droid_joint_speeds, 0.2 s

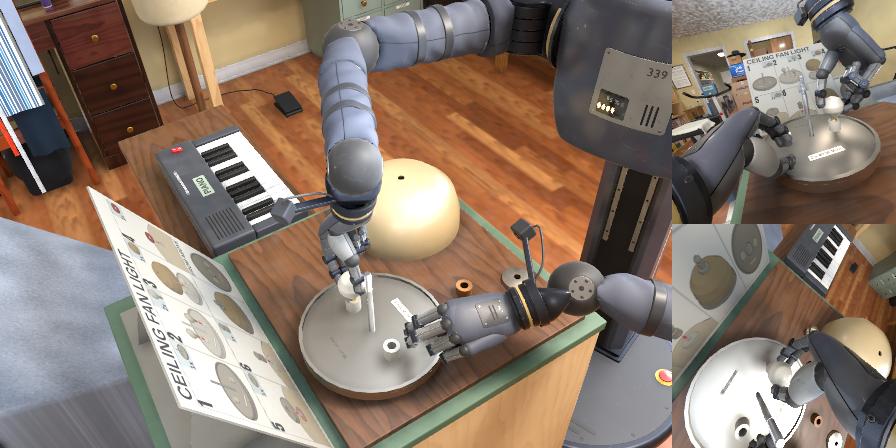R joints 95 31 -95 78 89 -101 156, 598 -185 96, 15 38 -91, -31 -86 -41, 34, tips 14 22 124, 24 70 126, 6 71 125, -10 42 56, -22 42 51. L joints 52 29 -70 103 9 -35 78, 588 -58 60, 31 -60 -74, -83 21 -52, 18, tips 15 -31 124, 24 -64 125, 6 -64 125, -10 -40 66, -22 -39 59. Torso joints 653. Camera 1018 266 778, -49 -55 -67, -68 73 -9

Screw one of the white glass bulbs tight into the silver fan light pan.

[-0.05, -0.06, 0.07, -0.08, 0.08, -0.10, 0.65, 0.80, -0.004, -0.024, 0.004, 0.002, 0.015, 0.003, 0.000, 0.009, 0.002, 0.000, 0.000, 0.000, 0.000, 0.000, 0.000, 0.00, 0.00, 0.00, 0.00, 0.00, 0.00, 0.00, 0.60, 0.000, 0.000, 0.000, 0.000, 0.000, 0.000, 0.000, 0.000, 0.000, 0.000, 0.000, 0.000, 0.000, 0.000, 0.000, 0.001]
